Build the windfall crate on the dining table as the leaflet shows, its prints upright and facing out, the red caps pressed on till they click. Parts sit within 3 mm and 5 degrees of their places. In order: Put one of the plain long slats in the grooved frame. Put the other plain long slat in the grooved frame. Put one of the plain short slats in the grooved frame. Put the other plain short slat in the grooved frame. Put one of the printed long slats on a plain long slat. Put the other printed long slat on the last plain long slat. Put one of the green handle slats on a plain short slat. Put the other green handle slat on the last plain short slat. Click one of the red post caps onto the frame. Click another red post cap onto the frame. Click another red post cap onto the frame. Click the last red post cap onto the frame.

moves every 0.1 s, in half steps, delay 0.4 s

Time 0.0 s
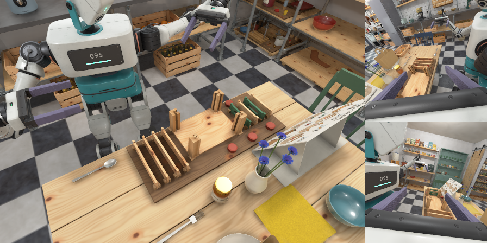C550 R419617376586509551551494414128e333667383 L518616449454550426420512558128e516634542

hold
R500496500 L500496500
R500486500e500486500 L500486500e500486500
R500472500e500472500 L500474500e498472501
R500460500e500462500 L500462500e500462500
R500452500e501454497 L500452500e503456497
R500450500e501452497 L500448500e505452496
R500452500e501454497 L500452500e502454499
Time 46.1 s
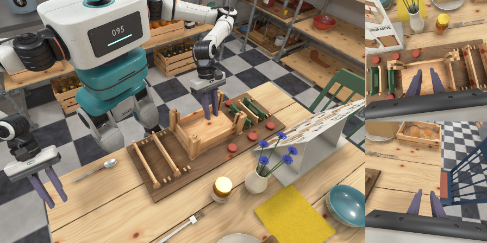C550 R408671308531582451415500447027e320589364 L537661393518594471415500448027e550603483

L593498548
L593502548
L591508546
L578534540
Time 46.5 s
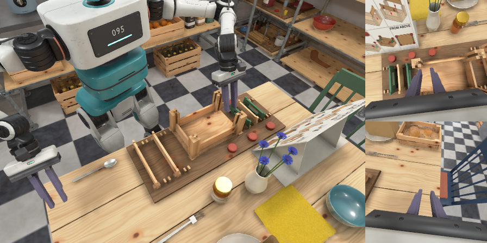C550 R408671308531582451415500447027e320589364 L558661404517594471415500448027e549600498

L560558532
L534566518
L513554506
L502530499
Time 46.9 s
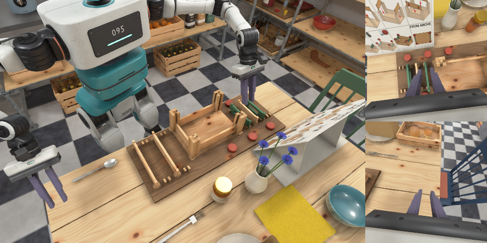C550 R408671308531582451415500448027e320589364 L578661414517594471415500448027e547599506

L500510500
hold
hold
hold
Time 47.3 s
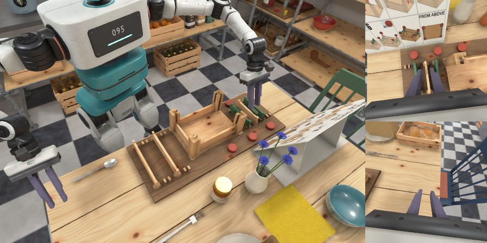C550 R408671308531582451415500448027e320589364 L587674419517594471415500448027e547603507

L500524500
L500550500
L500566500
L500564500e499514492
L500550500
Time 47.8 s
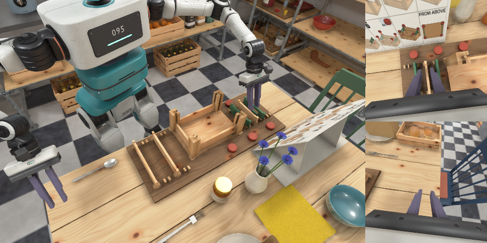C550 R408671308531582451415500448027e320589364 L587675419518594471415500448027e546603507

L500532500
L498516501
L500504500
hold
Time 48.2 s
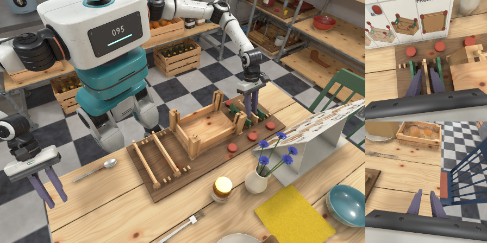C550 R408671308531582451415500448027e320589363 L587688419518594471415500448027e546607505

L500500500500498500473
hold
hold
hold
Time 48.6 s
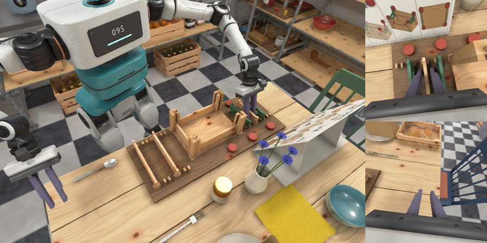C550 R408671308531582451415500448027e320589363 L587692419518594471415500448027e546608505

hold
hold
L500496500
L500482500
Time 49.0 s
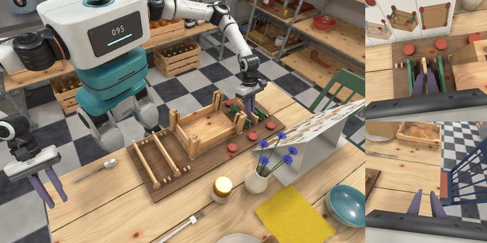C550 R408671308531582451415500448027e320589363 L587692419518594471415500447008e546608505

L502462499
L500444500
L500432500
L500420500
L500412500
L500410500
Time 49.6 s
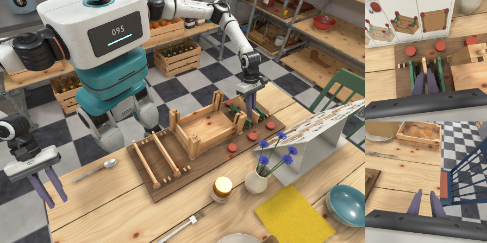C550 R408671308531582451415500448027e320589363 L587686419518594471415500447008e546607505

L500414500
L499430498
L500450500
L500476500
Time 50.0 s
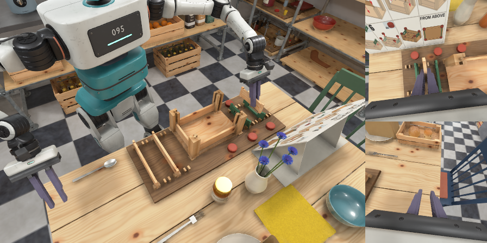C550 R408671308531582451415500448027e320589363 L587668419518594471415500447008e547602508

L500494500
hold
hold
L471496489
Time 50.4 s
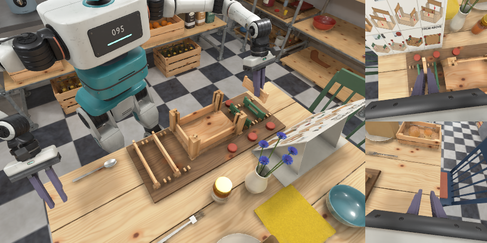C550 R408671308531582451415500448027e320589363 L587655419518594471415500447008e547597508

L440492479
L419488474e502492495
L409488471e504490492
L414500473
L430516476501502502500
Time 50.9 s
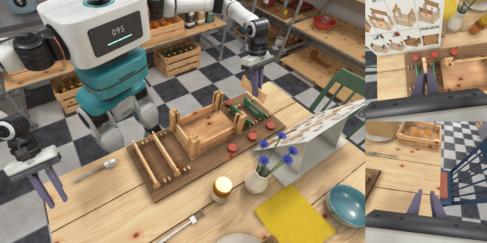C550 R408671308530582451415500448027e320589363 L582654417518594471415500447008e547597508

L459534485
L485540495
L498526501
hold
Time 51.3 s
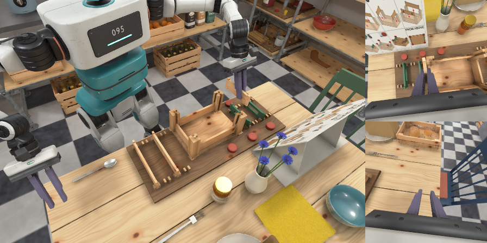C550 R408671308530582451415500448027e320589364 L564653411519594471415501447008e548596506

L500500500
hold
hold
hold
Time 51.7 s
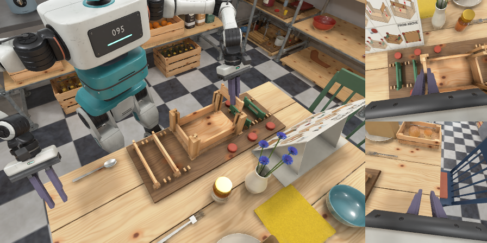C550 R408671308531582451415500448027e320589364 L560659410518594471415500448008e548599504

L502504499
L503508501497500499500
L503510501
L501508502
L499504498
L499502498
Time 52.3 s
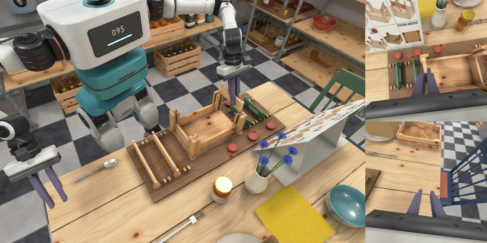C550 R408671308531582451415500448027e320589364 L561660410518594471415500448008e548599504

L497502499
hold
L497500499
L497500499
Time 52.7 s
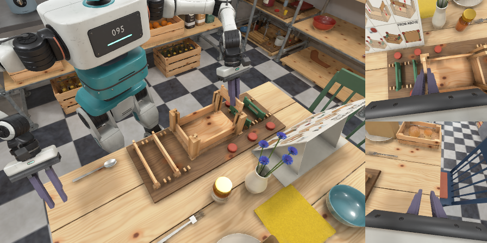C550 R408671308531582451415500448027e320589364 L561661410518594470415500448008e548599505

L499502498
L500504500
L500506500
R500500500 L503506501
hold
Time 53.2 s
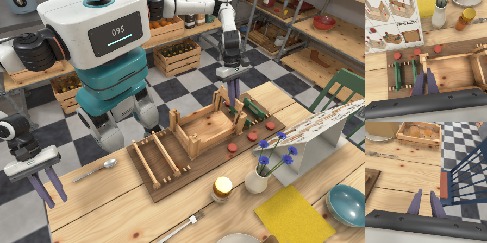C550 R408671308531582451415500448027e320589364 L560662410518594470415500448008e548599505

L500500500500500500500
L500500500
hold
L500504500
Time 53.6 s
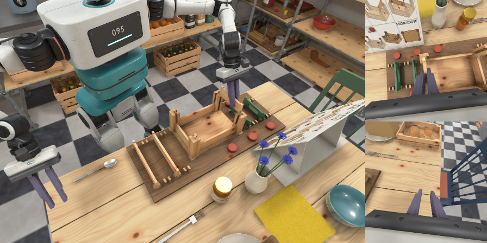C550 R408671308531582451415500448027e320589364 L561663410518594470415500448008e548600505

L500528500
L500554500
L502570499
L500574500
L500574500
L500570500
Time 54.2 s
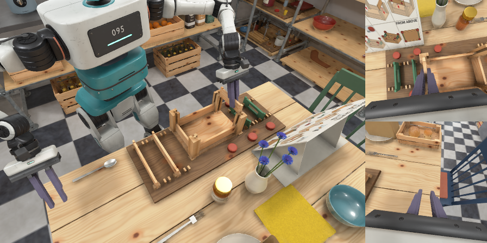C550 R408671309531582451415500448027e320589364 L561665410518594470415500448008e547601505

L500552500
L500532500500500500519
L500514500
L500506500
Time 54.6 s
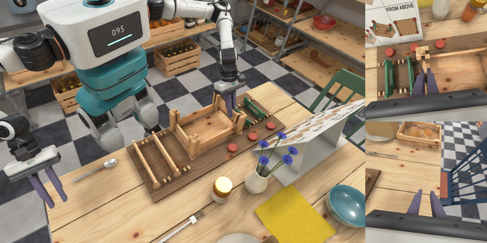C550 R408671309531582451415500448027e320589364 L561681410518594470415500448008e547606504

hold
hold
hold
hold
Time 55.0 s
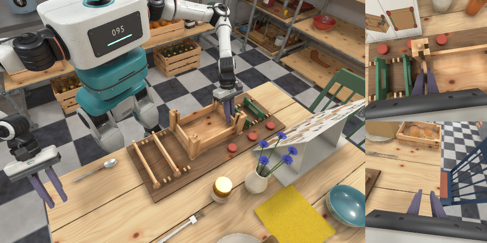C550 R408671309531582451415500448027e320589364 L561689410518594470415500448008e546609503

hold
L500468500e503482503
L500436500e505470507
L497414499
L489408493500500500500
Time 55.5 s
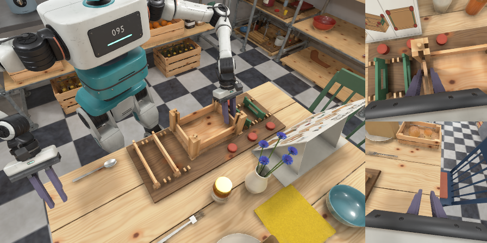C550 R408671308531582451415500448027e320589364 L561690410518594470415500448027e546610503

L463424473497500497500
L437452454492500496500
L421474443490500495500
L415486441489500493500e510508437
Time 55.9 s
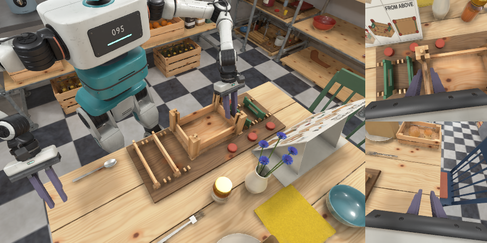C550 R408671309531582451415500448027e320589363 L560678410518594470415500448027e547605505

L413490440491500493500
L415490439490500495500
L413492440490500495500
L414492441489500493500
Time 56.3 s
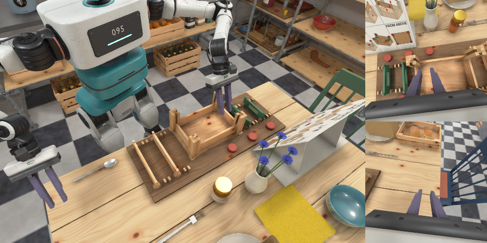C550 R408671308530582451415500448027e320589363 L548666401521591465415500448027e549603499

L413490440489500493500
L415490439490502495500
L415490441490502495500e469512401
L414490441489500493500e462510399
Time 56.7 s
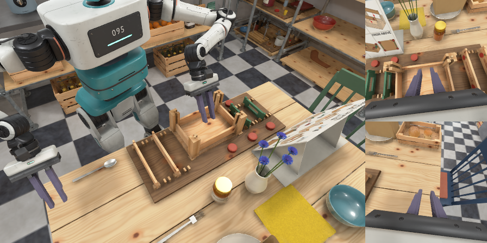C550 R408671308530582451415500448027e320589364 L530663388526588459415500448027e550607481

L413490440489500493500e452512400
L416498443489500493500e447516410
L435526453490500495500e452524436
L455558467
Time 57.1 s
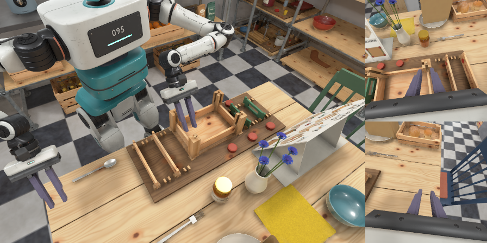C550 R408671309530582451415500448027e320589364 L510661375529583452415500448027e545611460

L476566485497502499500
L492554496
L500532500
hold
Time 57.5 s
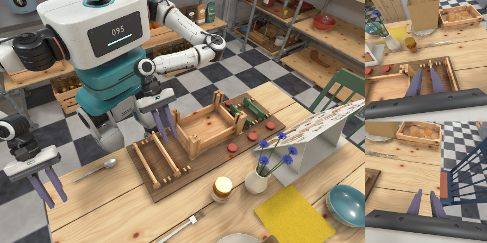C550 R408671308530582451415500448027e320589363 L493662363534577446415500448027e533615440

hold
hold
L500524500
L500550500
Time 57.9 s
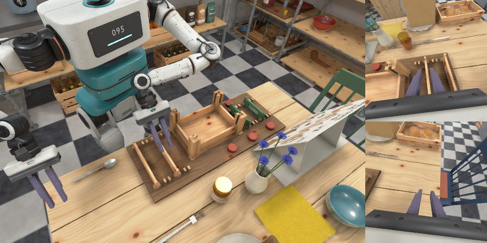C550 R408671309531582451415500447027e320589364 L490674361534577445415501448027e530621439

L500564500e493518505
L500564500e497502497
L498550501e496500495
L501532502e497502499
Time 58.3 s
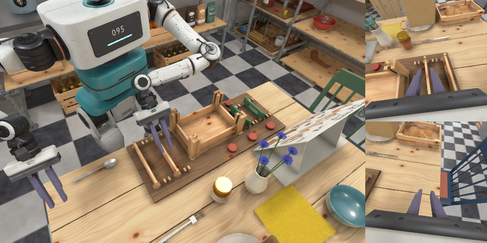C550 R408671309531582451415500448027e320589364 L490676361534577445414500448027e530622440

L501516502e499504503
hold
hold
L500500500500500500473
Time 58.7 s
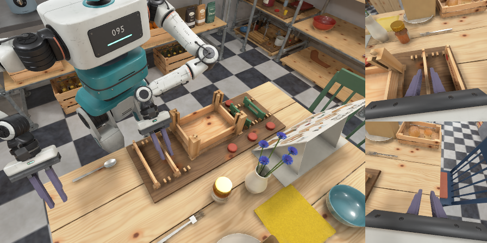C550 R408671308530582451415500448027e320589364 L490689361534576445415500448027e528624440

hold
hold
hold
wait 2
L500498500
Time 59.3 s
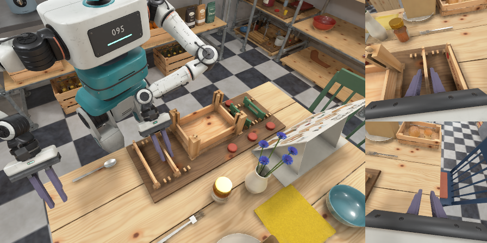C550 R408671308531582451415500448027e320589364 L490691361534576445414500448027e528625440

L500482500
L500462500
L500444500
L500432500
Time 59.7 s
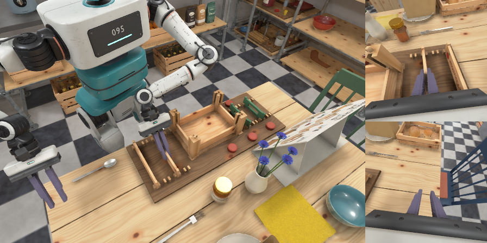C550 R408671308531582451415500448027e320589364 L490691361534576445414500448008e528625440

L499420498
L500412500e511456488
L500410500e510450486
L500414500
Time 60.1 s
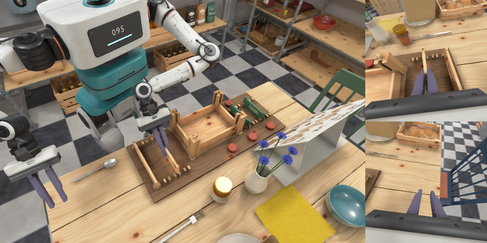C550 R408671308531582451415500448027e320589364 L490681361533576445414500448008e530622439

L499430498
L499450498
L500474500
hold
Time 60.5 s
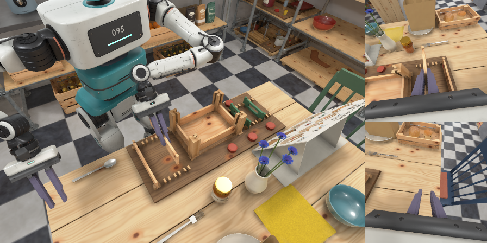C550 R408671308531582451415500448027e320589364 L490662361533576445414500448008e532612437

hold
hold
L511498502500510500500
L524498507500522500500
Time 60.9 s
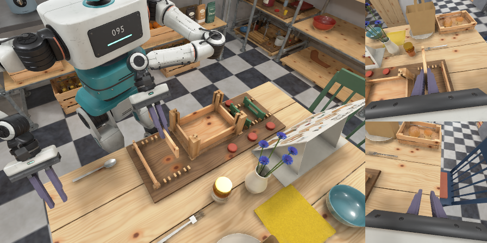C550 R408671308531582451415500448027e320589364 L490653361533577445414500448008e532607435

L533498510501530502500
L536498511501534502500
L536496511500536500500
L534498513500536500500
L537498515500536500500
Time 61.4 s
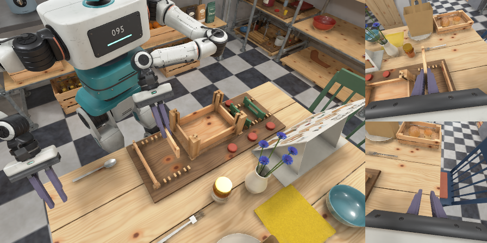C550 R408671308531582451415500447027e320589364 L492653362529576443411501455008e536606440

L537496515500536500500e524478581
L537496515500536500500e518476574
L537498515500536500500e514478569
L537498515500536500500
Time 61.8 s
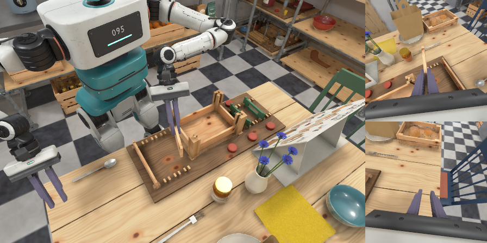C550 R408671308531582451415500447027e320589364 L500653364513577437402500480008e546604458

L537496515500536500500
L536496517500536500500
L538498516500536500500
L538496516502536499500
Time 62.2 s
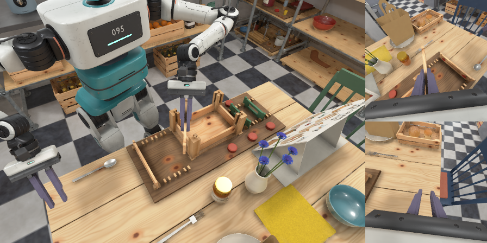C550 R408671308531582451415500447027e320589364 L508652368495577436400500508008e550599475

L536498517502536499500
L536498517500536500500
L536498519500538500500
L536496519499538498500
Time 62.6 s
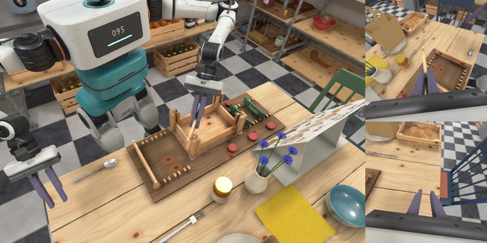C550 R408671309531582451415500448027e320590364 L517651371478576439406500534008e551597484

L538496516499536498500
L538498518500536500500
L536500519500536500500
L531510517499532498500
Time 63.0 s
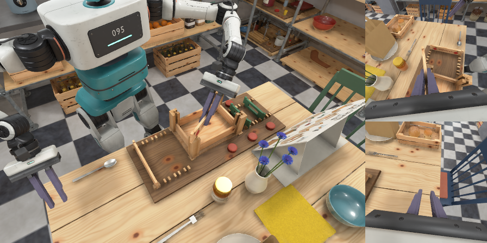C550 R408671309531582451415500448027e320590364 L525651375462577448419500558008e551599485

L528522513499526498500
L516536509502514499500
L505542502502504499500
L500528500
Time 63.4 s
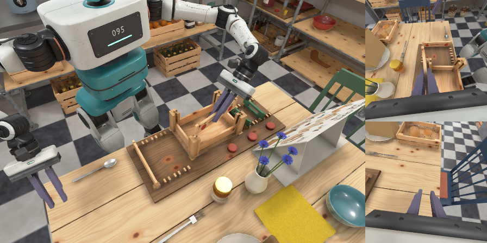C550 R408671308530582451415500448027e320590364 L533650379449576460438500578008e550601479

L500508500499500498500
hold
L500500500
hold
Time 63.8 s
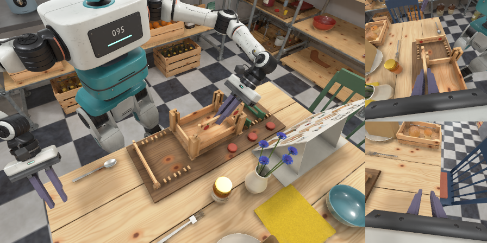C550 R408671308530582451415500448027e320590364 L537657381445577467448500585008e550604474

hold
L499504498
L501508497499502503500
L501510497
L500508500500500500500
hold
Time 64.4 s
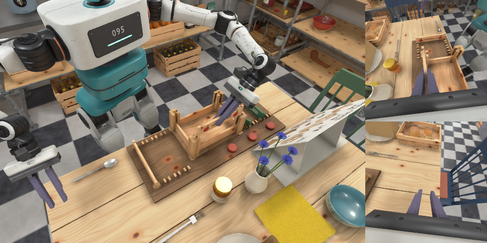C550 R408671308531582451415500448027e320590364 L537658381446577466448500585008e550604475

L499504503
L499504503
L499504503
L499500503
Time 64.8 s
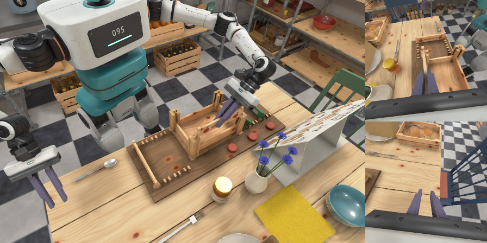C550 R408671308531582451415500448027e320590364 L537660380445576466448500586008e549605474

L499500503
L500502500
L499504498
L501504497
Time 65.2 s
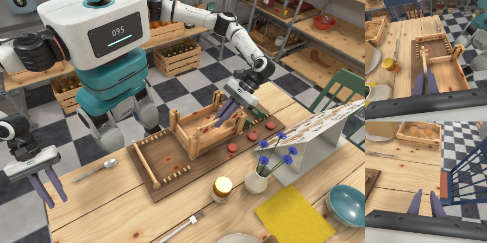C550 R408671308531582451415500448027e320590364 L537660381445577467448500586008e549605474

hold
L502502499
hold
L500500500
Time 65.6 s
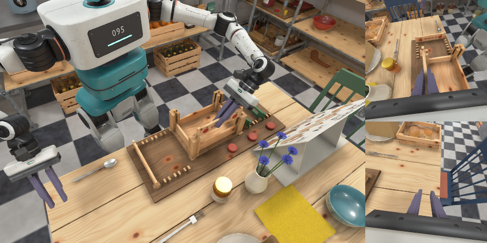C550 R408671309531582451415500448027e320590364 L537661381445576466448500586008e549606474

hold
L500502500
L500520500e499502496
L500540500e497510497
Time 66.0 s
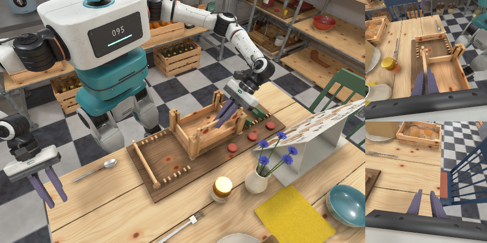C550 R408671308531582451415500448027e320590364 L537661381445576467448500586008e549606474

L500550500
L500550500
L500536500
L500522500500500500519
L500510500
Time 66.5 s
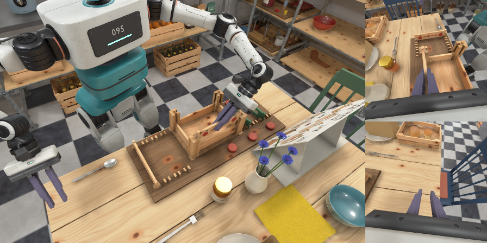C550 R408671309531582451415500448027e320589364 L537667381445576467448500586008e549607474

hold
hold
hold
hold
